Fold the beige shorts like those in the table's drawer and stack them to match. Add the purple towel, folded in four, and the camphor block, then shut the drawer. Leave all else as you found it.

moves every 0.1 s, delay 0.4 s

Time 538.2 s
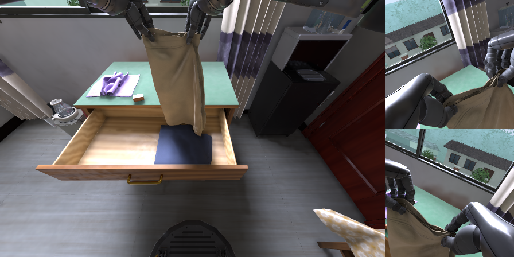C549 R496533376463591520485473595001t515536626i521550626m508552626r487548621l473549609e573506287 L465533375536591520487527405000t518458623i521443626m503447625r487452621l472450609e403507275 E500539

hold
hold
hold
hold
hold
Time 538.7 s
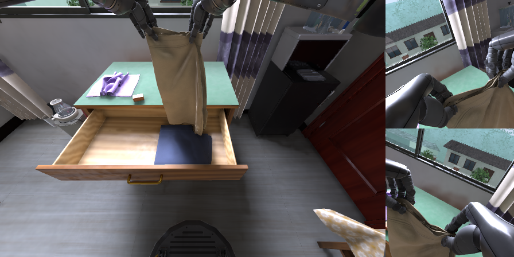C549 R498533378463591520485473595001t515536626i521550626m508552626r487548621l473549609e573507288 L467533378536591521488527404000t518458623i521443626m503447625r487452621l472450609e405507277 E500539

hold
hold
hold
hold
R500502498 L500502498e501499500
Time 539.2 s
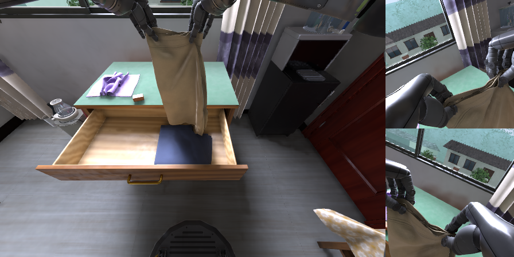C549 R498533378463591520485473595001t515536626i521550626m508552626r487548621l473549609e573507288 L467533378536591521488527404000t518458623i521443626m503447625r487452621l472450609e405507277 E500539

R500507497 L500506497
R500511496500499500500 L500510495
R499512494 L499511494501501500500
R498510492 L498509492
R497507490 L497507491
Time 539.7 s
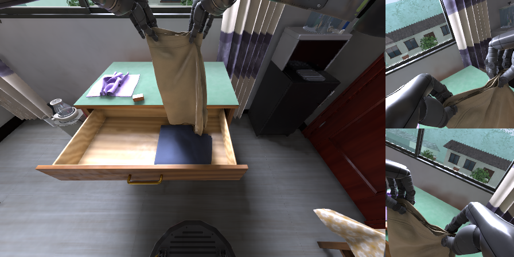C549 R497533378463591520485473595001t515536626i521550626m508552626r487548621l473549609e573507288 L467534378536591521488527404000t518458623i521443626m503447625r487452621l472450609e405507277 E500539

R496504488e500494496 L496504488
R495503486 L494504486
R494502485 L494503484
R494503484500500499500 L493503483
R494503483 L494502483e486505491
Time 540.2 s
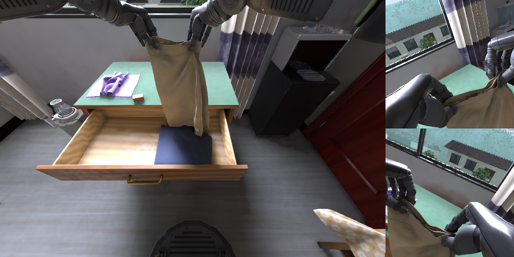C549 R496539375463591520484473595001t515536626i521550626m508552626r487548621l473549609e576508287 L466539375536591521487528405000t518458623i521443626m503447625r487452621l472450609e402507275 E500539

R494503482 L494502483e486506492
R495503483 L494503484
R496503484 L495503484e488506493
R497504485 L496504484e487510494
R497503485 L497503485
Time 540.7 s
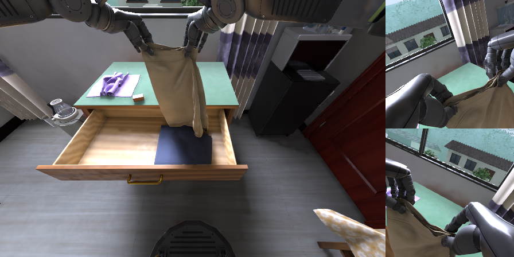C549 R493541369464591520484473595001t515536626i521550626m508552626r487548621l473549609e576504285 L462541368536591521487528405000t518458623i521443626m503447625r487452621l472450609e396508270 E500539

R497503485 L497503485
R497503484 L497502484
R497503483e499493494 L497503484
R497502484 L497503484
R498502486 L497502486e490509495
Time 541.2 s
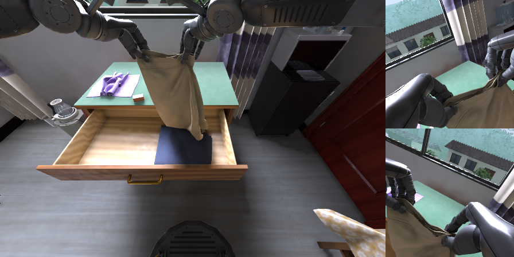C549 R491544362464591520484473595001t515536626i521550626m508552626r487548621l473549609e577501282 L460544361536591521487528405000t518458623i521443626m503447625r487452621l472450609e389511266 E500539

R498502488 L498501488e491511497
R499501491 L499501491
R500501493 L500501493
R501499495
L501499497
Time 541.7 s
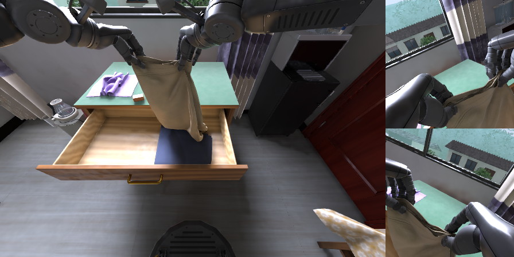C549 R489546354464591520484473595001t515536626i521550626m508552626r487548621l473549609e577497279 L458546354536591521487528405000t518458623i521443626m503447625r487452621l472450609e384513261 E500539

L501499498
hold
hold
hold
hold
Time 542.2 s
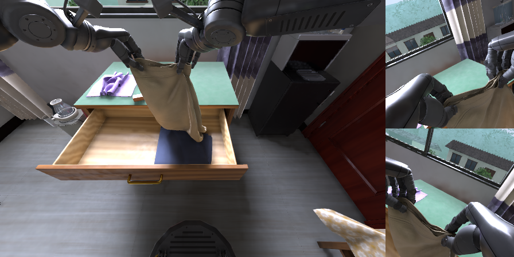C549 R488546351464591520484473595001t515536626i521551626m508552626r487548621l473549609e577497278 L457546351536591521487528405000t518458623i521443626m503447625r487452621l472450609e382515260 E500539

hold
hold
hold
hold
hold
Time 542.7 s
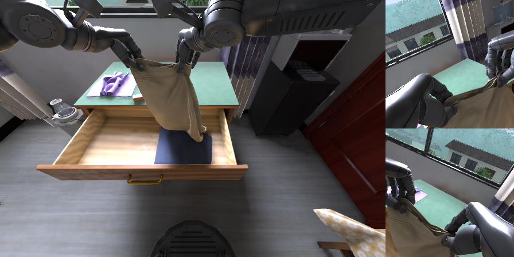C549 R488546351464591520484473595001t515536626i521551626m508552626r487548621l473549609e577497278 L457546351536591521487527405000t518458623i521443626m503447625r487452621l472450609e382515260 E500539

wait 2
R501498495 L500498495
R501498491 L500498490
R500498486 L500498486
R500498483 L500498483
R500498481 L499498482
R500498482 L499498482
R500499482 L499498482e492509494
R500499482e506502500 L500498482e492509494
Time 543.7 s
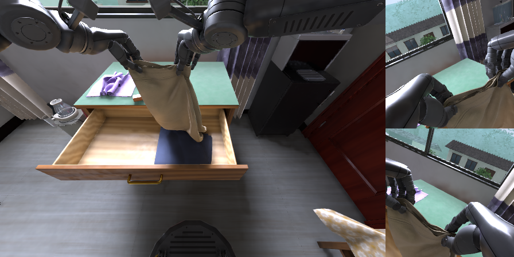C549 R488546348464591520484473595001t515536626i521551626m508552626r487548621l473549609e578496277 L457546347536591521487527405000t518458623i521443626m503447625r487452621l472450609e381516258 E500539

R500498482500500501500e507503500 L499498482
R500499482e505501498 L500498482499500500500
R500497482 L500498482
R500498482 L500498482
R500498484 L499498484
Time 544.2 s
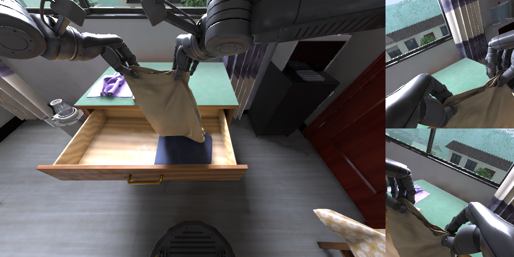C549 R487547340464591520484473595001t515536626i521551626m508552626r487548621l473549609e580494275 L456547339536591521487528405000t518458623i521443626m503447625r487452621l472450609e377519254 E500539

R500499486 L500498487
R501498489499501500500 L500499490e496508498
R501498492 L500499492e497508500
R501498495500500500500 L500499495e498505500
Le500501500
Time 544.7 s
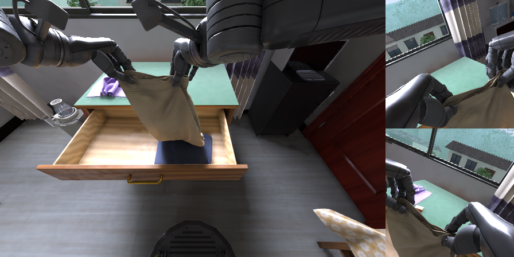C549 R487546332463591520484472595001t515536626i521551626m508552626r487548621l473549609e582493273 L456546331536591521487527405000t518458623i521443626m503447625r487452621l472450609e374521250 E500539

hold
hold
hold
hold
hold
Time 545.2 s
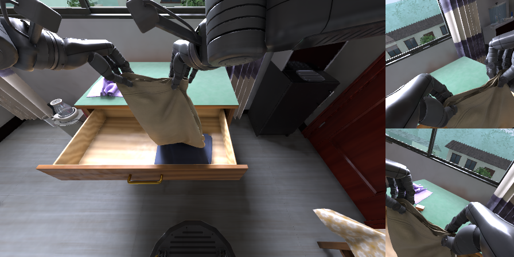C549 R487546329463591520485473595001t515536626i521551626m508552626r487548621l473549609e582492272 L455546329536591521487527405000t518458623i521443626m503447625r487452621l472450609e372524249 E500539

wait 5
R501496503 L501496502
R502494507 L502493506
R502491511 L502491511
R503490513 L503490513
R503489514 L503489514
R503490514e497500502 L503489514
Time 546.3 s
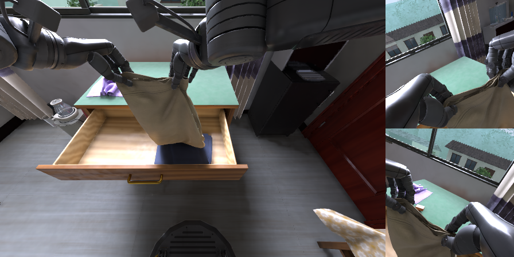C549 R487546330463591520485473595001t515536626i521551626m508552626r487548621l473549609e582493272 L455546329536591521487527405000t518458623i521443626m503447625r487452621l472450609e373523249 E500539

R503489514 L503490514
R503489514 L503490514501499500500
R503490514 L503491515
R503491515 L503491515
R504492515 L504491515
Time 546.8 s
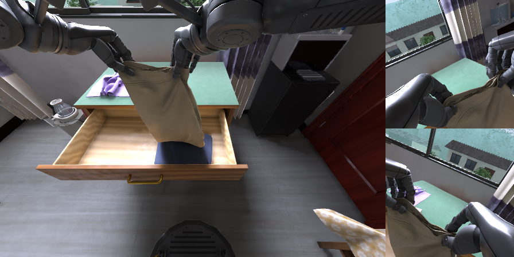C549 R487542337463591520485473595001t515536626i521551626m508552626r487548621l473549609e582494274 L456542336536591520487526404000t518458623i521443626m503447625r487452621l472450609e376520253 E500539

R504492515 L504491514
R504492515 L504492514
R504492515 L504492515
R505493515 L504493515e511493510
R505493515e496503504 L505493515
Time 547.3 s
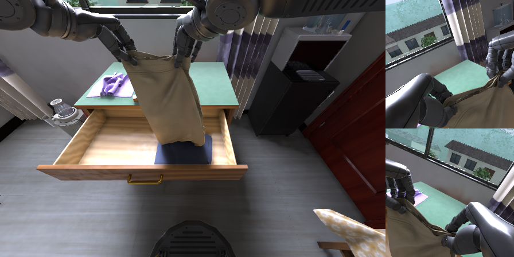C549 R488538345463591520485473595001t515536626i521551626m508552626r487548621l473549609e581495276 L457538344536591521488527405000t518458623i521443626m503447625r487452621l472450609e380518258 E500539

R506493515 L505493515
R505492515 L505493515
R505493515 L505493515
R505494516 L505494516
R506495516 L505494516
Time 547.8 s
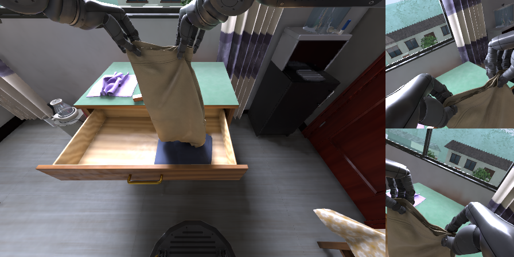C549 R490535353463591520485473595001t515536626i521551626m508552626r487548621l473549609e580498278 L459535352536591521488527405000t518458623i521443626m503447625r487452621l472450609e384515263 E500539

R506496515 L505496516
R506497515 L506497515
R505497515 L505498515
R505498516 L505498516
R505499516e492506507 L505498516e514497513
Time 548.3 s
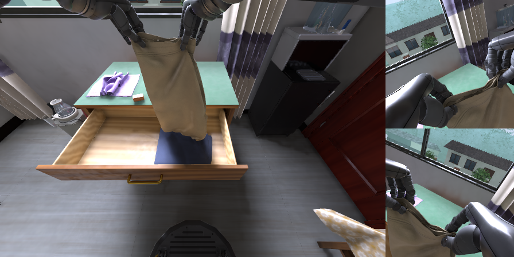C549 R492532361463591520485473595001t515536626i521551626m508552626r487548621l473549609e578501282 L461532361536591521488527405000t518458623i521443626m503447625r487452621l472450609e390514269 E500539

R506499516 L506498516
R506498515 L505499515
R505499514 L504500514
R504499512 L504499512
R503499508 L503499509
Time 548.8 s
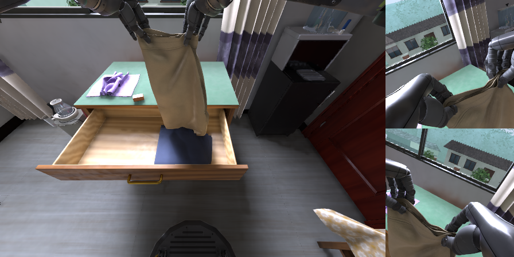C549 R494532370463591520485473595001t515536626i521551626m508552626r487548621l473549609e576504285 L463532369536591521488527405000t518458623i521443626m503447625r487452621l472450609e395514275 E500539

R503498505 L503498505
R502499502
hold
L501499499
hold
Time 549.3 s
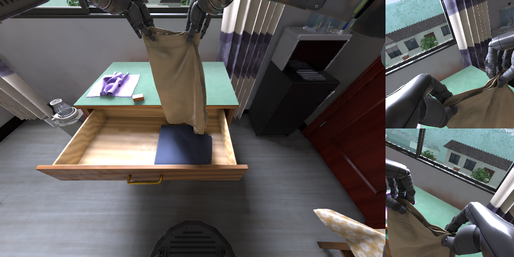C549 R496533377463591520485473595001t515536626i521551626m508552626r487548621l473549609e573508288 L465533376536591521488527405000t518458623i521443626m503447625r487452621l472450609e401514279 E500539

hold
hold
hold
hold
hold
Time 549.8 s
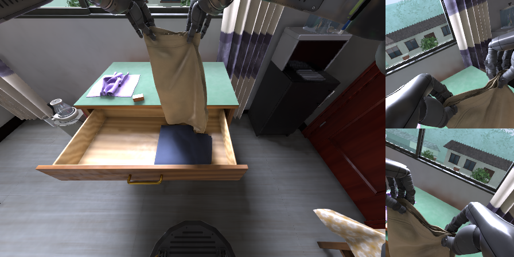C549 R496533378463591520485473595001t515536626i521551626m508552626r487548621l473549609e573508289 L465533377536591521488527405000t518458623i521443626m503447625r487452621l472450609e401515280 E500539

hold
hold
hold
hold
hold
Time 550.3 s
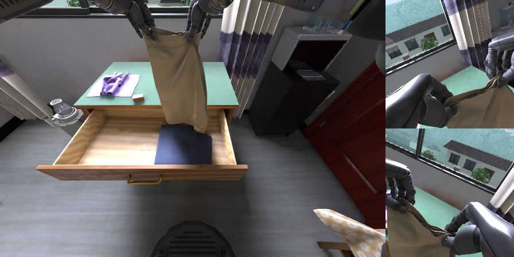C549 R496533378463591520485473595001t515536626i521551626m508552626r487548621l473549609e573508289 L465533377536591521488527405000t518458623i521443626m503447625r487452621l472450609e401515280 E500539

hold
hold
hold
R501501496 L500502496
R501504494 L500505494
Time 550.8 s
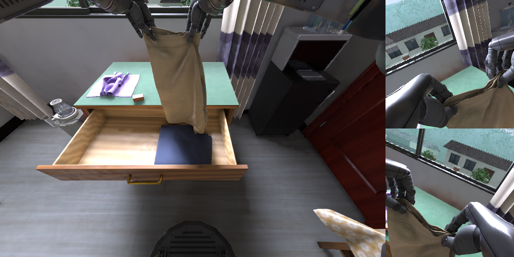C549 R496533378463591520485473595001t515536626i521551626m508552626r487548621l473549609e573508289 L465533377536591521488527405000t518458623i521443626m503447625r487452621l472450609e401515280 E500539

R500507491500500499500 L500508491500500501500
R500508489 L499508490
R499508487 L498508488500501500500
R498507487 L498507487
R497506486e502495496 L497506487
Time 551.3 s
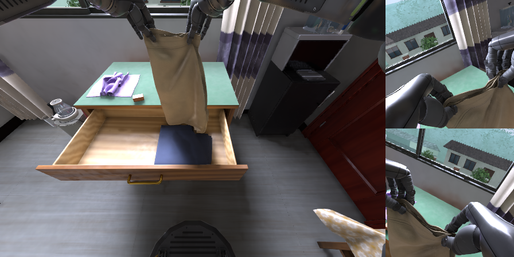C549 R496534377463591520485473595001t515536626i521551626m508552626r487548621l473549609e574508288 L465534376536591521488527405000t518458623i521443626m503447625r487452621l472450609e400515279 E500539

R497505486e502494495 L496505486e492499492
R496503485 L495504485
R496503485 L496503484
R496503484 L495504485
R496504484 L496503485
